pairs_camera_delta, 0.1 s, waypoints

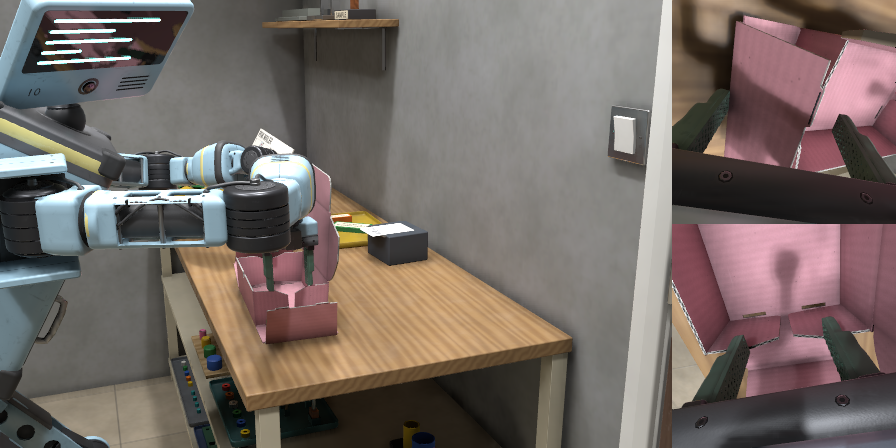R -91 113 1425, 3 96 26, 94 -12 32, 68. L -151 60 1662, 12 98 -14, 25 -17 -95, 95. Base. Camera 572, -2 -96 -27

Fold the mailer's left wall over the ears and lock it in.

R: position x=-1 y=+12 z=+2 rotation rx=+0.2 ry=+0.0 rz=+0.4 grip=+1 | L: position x=+0 y=-7 z=-12 rotation rx=-10.9 ry=+1.1 rz=-3.0 grip=-1 | base forward=+0 left=+0 turn_left=+0.0
